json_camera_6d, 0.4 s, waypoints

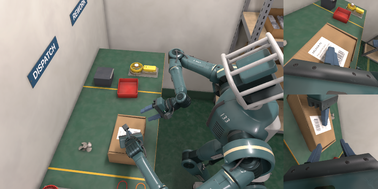R 25 105 1206, -83 38 41, -56 -62 -55, 60. L -68 200 1219, -18 -19 97, 98 -16 15, 0. Base. Camera 1120, 0 -69 -72
{"right": {"position": [0.025, 0.105, 1.206], "rotation": [-0.047, 0.682, -0.730, -0.557, -0.624, -0.548], "gripper": 0.060}, "left": {"position": [-0.068, 0.200, 1.219], "rotation": [-0.125, -0.970, -0.210, 0.977, -0.158, 0.146], "gripper": 0.000}, "base": [0.000, 0.000, 0.000]}

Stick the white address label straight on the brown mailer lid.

{"right": {"position": [0.025, 0.106, 1.207], "rotation": [-0.048, 0.683, -0.728, -0.557, -0.624, -0.548], "gripper": 0.060}, "left": {"position": [-0.052, 0.198, 1.213], "rotation": [-0.129, -0.970, -0.204, 0.977, -0.160, 0.143], "gripper": 0.000}, "base": [0.000, 0.000, 0.000]}
